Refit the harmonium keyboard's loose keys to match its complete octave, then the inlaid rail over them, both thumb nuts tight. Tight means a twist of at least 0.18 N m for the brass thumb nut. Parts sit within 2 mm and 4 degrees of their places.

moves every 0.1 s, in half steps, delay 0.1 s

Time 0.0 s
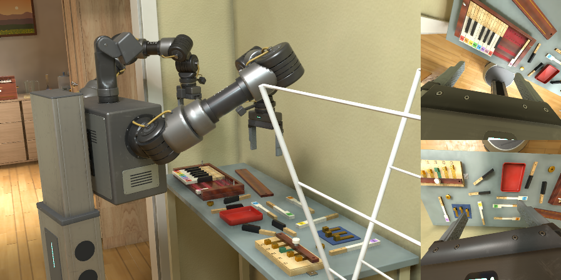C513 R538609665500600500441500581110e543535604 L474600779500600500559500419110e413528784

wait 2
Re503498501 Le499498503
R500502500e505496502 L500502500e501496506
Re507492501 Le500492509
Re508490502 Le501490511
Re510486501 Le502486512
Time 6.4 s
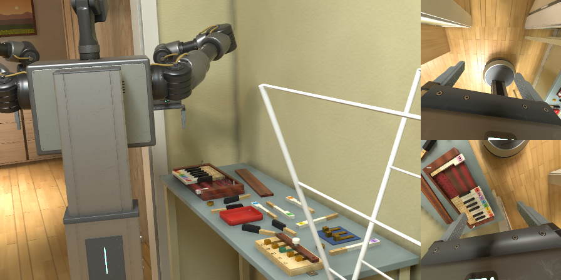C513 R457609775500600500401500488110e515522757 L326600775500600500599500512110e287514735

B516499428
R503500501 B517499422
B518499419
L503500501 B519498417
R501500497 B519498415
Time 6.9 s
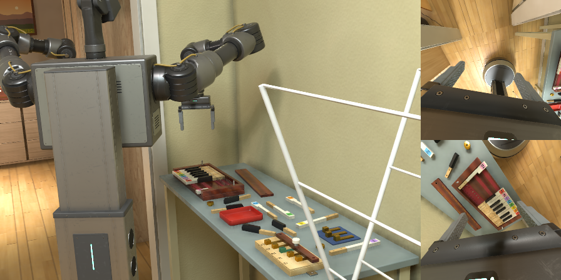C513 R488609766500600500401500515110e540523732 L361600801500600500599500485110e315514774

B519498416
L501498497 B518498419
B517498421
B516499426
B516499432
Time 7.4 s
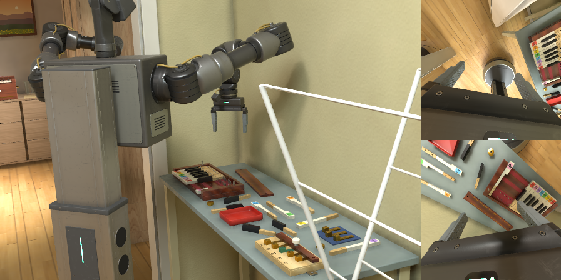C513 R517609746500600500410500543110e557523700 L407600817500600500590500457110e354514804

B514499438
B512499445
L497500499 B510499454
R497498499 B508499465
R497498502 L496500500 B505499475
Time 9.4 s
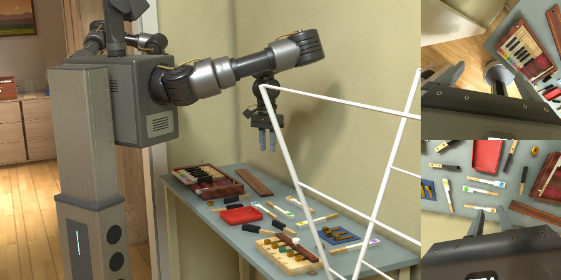C513 R546621699500600500429500571030e569532644 L444600821500600500578500437110e385514819

R547548368500516500500
R546548371500516500500
R548548370497516499500
R547548368497514499500
R548546370499514498500
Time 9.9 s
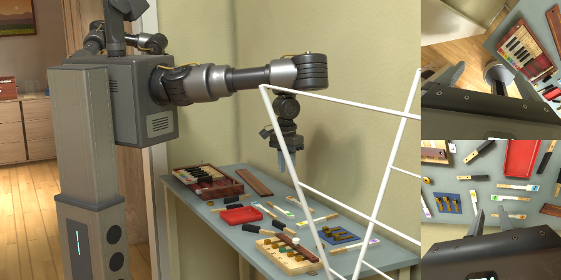C513 R558632668500600500439500579030e560547608 L444600820500600500578500437110e385514819

R548548370500516500500
R550548369500516500500e425536400 Le500498500
R550548369499516498500e433512418
R552546365498514497500
R553546369499514498500
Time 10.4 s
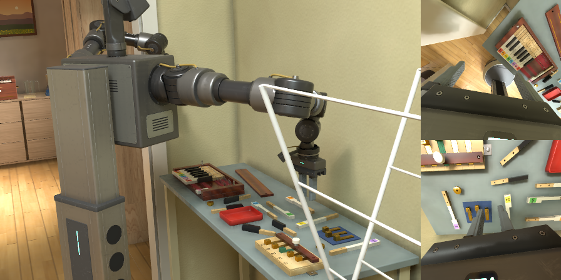C513 R569644637499600500449499586030e544555584 L444600820500600500578500437110e385514819

R550544373499514498500
R545546385499514498500
R539550402501512497500
R530552435501508497500
R519550464499504498500e508508509
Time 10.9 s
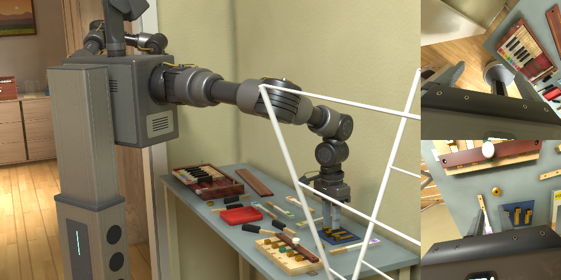C513 R580656609499600500459499591030e538555579 L444600820500600500578500437110e385514819

R509536488
R503522498
R500508500
hold
hold
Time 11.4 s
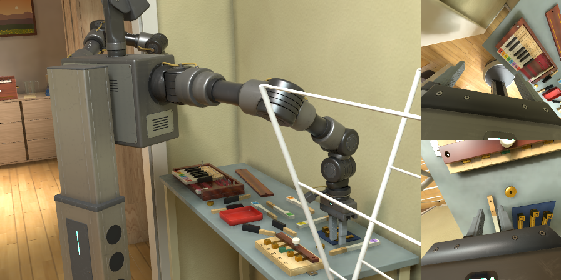C513 R582662606500600500460500592030e540556581 L444600821500600500578500437110e385514819

hold
R501508502500500500493
R501516502
R501528502500502500500
R498536501e523494521
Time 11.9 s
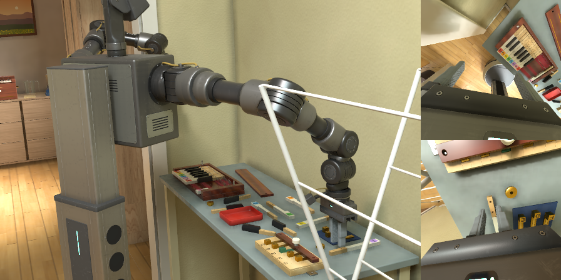C513 R582665606500600500460500592023e541556582 L444600821500600500578500437110e385514819

R498534501e527494524
R498524501
R501510502
R500504500500500500477
R500500500
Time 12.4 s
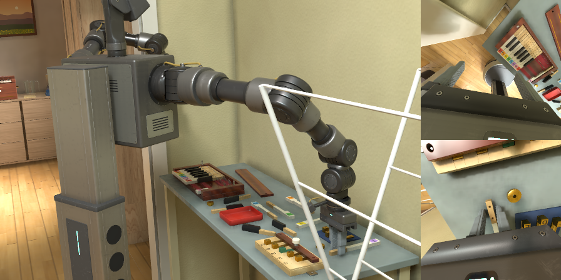C513 R582670606500600500461500592021e545555586 L444600821500600500578500437110e385514819

hold
hold
R500498500
R498490501
R498478505502498499500
R495450524502490499500e485484481
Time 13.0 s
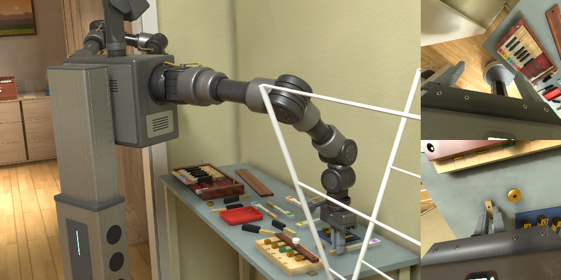C513 R582669606500600500461500592011e544555585 L444600821500600500578500437110e385514819

R491424544500480500500e482482480
R479414585498464501500e493484492
R470426618498450501500e512500514
R461454639498438501500
R456478646501432502500
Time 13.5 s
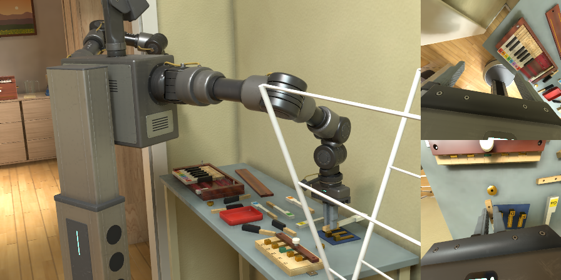C513 R577653624501600500438501579011e544553585 L444600820500600500578500437110e385514819

R450496640501428502500
R448498632501428502500
R446498624500428500500
R445500618500428500500
R447500615501428502500e555506602
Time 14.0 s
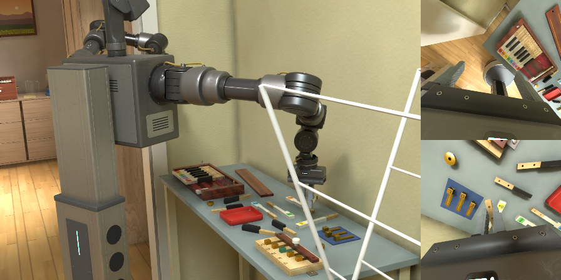C513 R565651656500600500405500531011e559555605 L444600821500600500578500437110e385514819

R449500609501430502500e549504608
R451498605500430500500e545500612
R450500599500430500500
R453498600500430500500
R453500600501430502500
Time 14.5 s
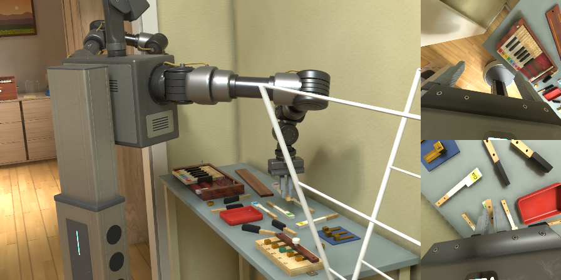C513 R553651681500600500404500472011e569556632 L444600821500600500578500437110e385514819

R453500600501430502500
R453500600501430502500
R453498604502430499500e500498626
R451498608502428499500
R450498611502428499500
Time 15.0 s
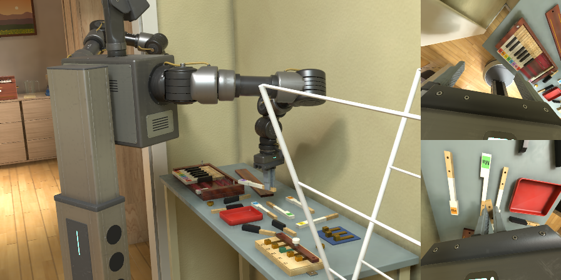C513 R541651705500600500436500423011e570557662 L444600821500600500578500437110e385514819

R445500614500428500500
R439500617500430500500
R435500621500430500500e453498632
R426498626501430502500e440494635
R422500627503432501500e429494632
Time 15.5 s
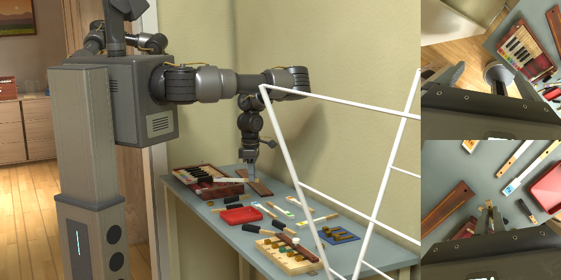C513 R527651733500600499490499400011e559557695 L444600821500600500578500437110e385513819

R422506618502438499500
R428512605502444499500
R449526572502462499500
R467536544501478502500
R486534517501492502500
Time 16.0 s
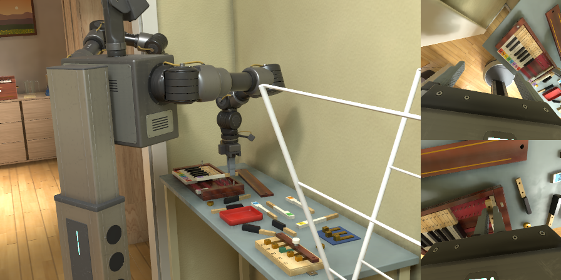C513 R511655757500600500534499406011e544560716 L444600821500600500578500437110e385514819

R496524505
R502512499502500499500
hold
hold
hold
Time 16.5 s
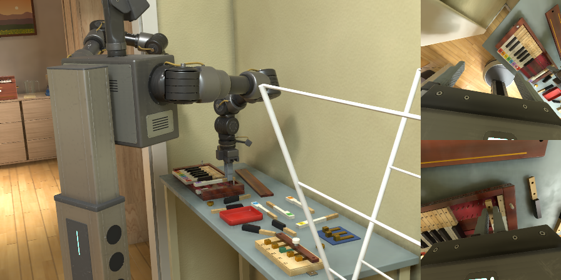C513 R510659759500600500536500407011e543562717 L444600821500600500578500437110e385514819

hold
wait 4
R498502501
R498504501
R498508501
R500510500
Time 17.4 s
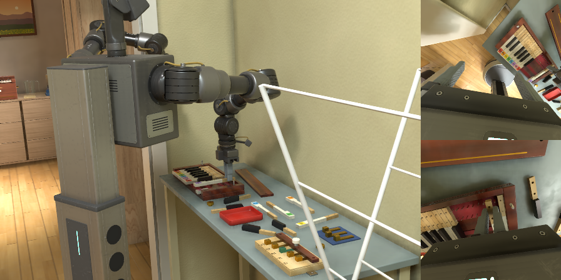C513 R509660759500600500536500407011e543562717 L444600821500600500578500437110e385514819

R500510500
R500510500
R500510500
R500510500
R500510500
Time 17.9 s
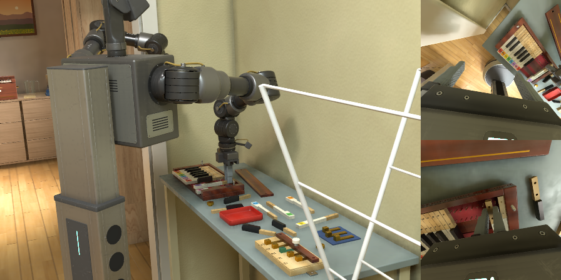C513 R509662759500600500536500407011e542564717 L444600821500600500578500437110e385514819

R500510500
R500510500
R500510500
hold
hold
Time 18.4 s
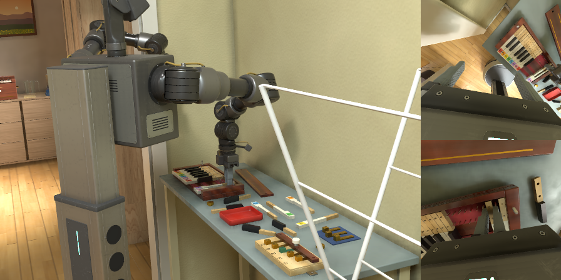C513 R509665759500600500536500407011e542566717 L444600821500600500578500437110e385514819

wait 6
R500500500500500500514
R500500500500500500504
hold
hold
R500498500
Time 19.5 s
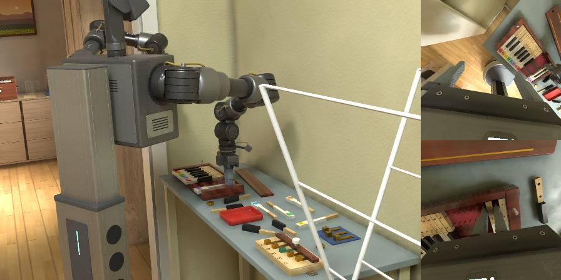C513 R510665759500600500536500407015e542566717 L444600821500600500578500437110e385514819

R500488500
R500476500
R501450497
R505434493498500501500
R521438477498506501500
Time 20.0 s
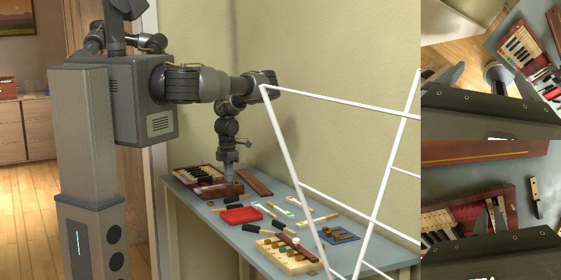C513 R510657759500600500536500407015e544561716 L444600821500600500578500437110e385514819

R540460452498516501515
R567482414500528500500
R585494386500536500500
R591500364500542500500e582492364
R585500358500546500500
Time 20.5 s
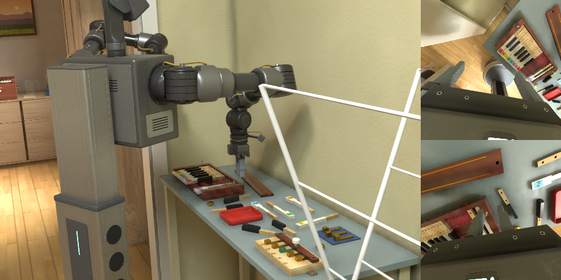C513 R526651738500600500514500401030e559557695 L444600821500600500578500437110e385514819

R573498360500546500500
R564500361498546501500
R556500363498546501500
R551500366498548501500
R543500373500546500500e507494358
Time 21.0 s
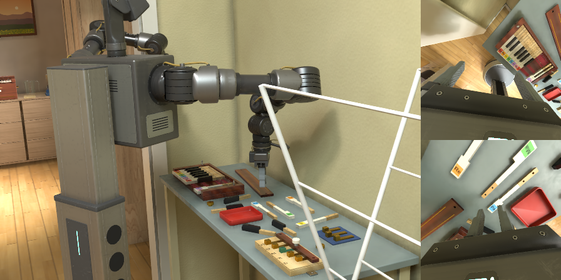C513 R541651705499600500475500403030e570557658 L444600821500600500578500437110e385514819

R535500375497546499500e499494363
R529500380497546499500e490492368
R526500382498546501500
R524500383500546500500
R522500384500546500500
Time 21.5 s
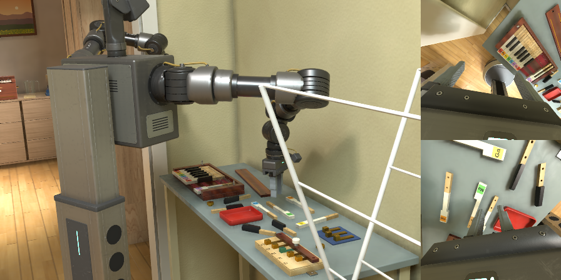C513 R549651676499600500440500420030e567555625 L444600821500600500578500437110e385514819

R519500386500548500500
R516502390500546500500
R513512396499542498500
R509526410497536499500
R507540434498526501500
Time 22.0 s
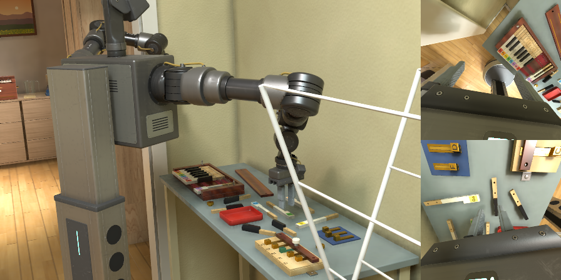C513 R553654651500600500416500446030e555555598 L444600820500600500578500437110e385514819

R506546462500516500500
R502538483
R500524496
R499510498
hold
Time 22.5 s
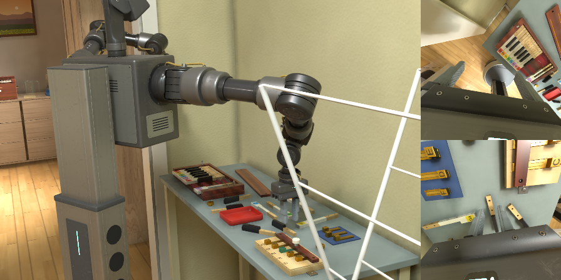C513 R553661646500600500412500452030e553555596 L444600821500600500578500437110e385514819

hold
hold
R501506502500500500493
R501514502
R498528501
R498536501
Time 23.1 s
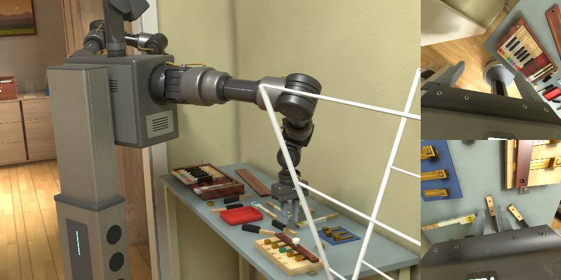C513 R554663646500600500412500452023e554556597 L444600821500600500578500437110e385514819

R500536500
R500524500
R500512500
R497504499500502500477
hold
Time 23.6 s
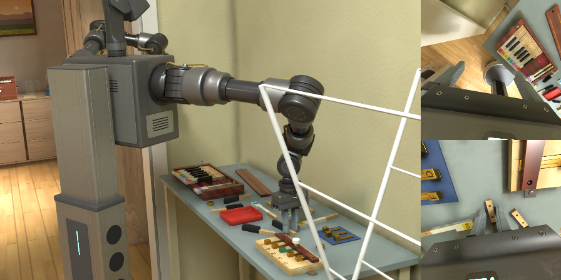C513 R553669646500600500412500453023e556558600 L444600821500600500578500437110e385514819

R500500500500500500500
hold
R500498500
R500490500
R499476503
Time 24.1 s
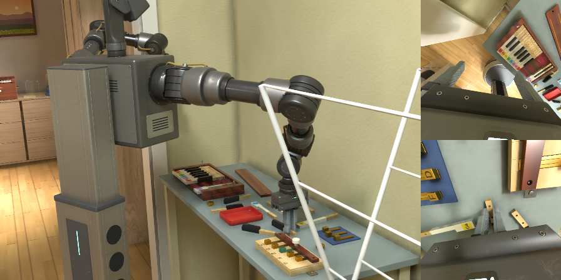C513 R553669646500600500412500453011e556557600 L444600821500600500578500437110e385514819

R499448514500494500500
R498424533500486500500
R495420560500476500500
R491434586500466500500e539492565
R488458605498458501500
